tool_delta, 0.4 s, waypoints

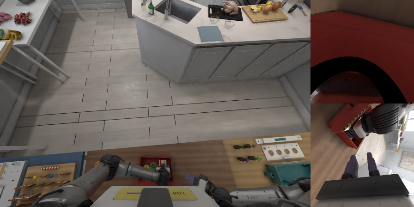R 203 740 -186, -72 62 30, -56 -78 27, 26. L 59 915 -172, 7 99 10, -100 7 1, 69. Base. Head 0 69. Camera 956, 0 93 36, 100 0 0

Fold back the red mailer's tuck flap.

R565573474472500504474 L491510423503503493500 B500500500
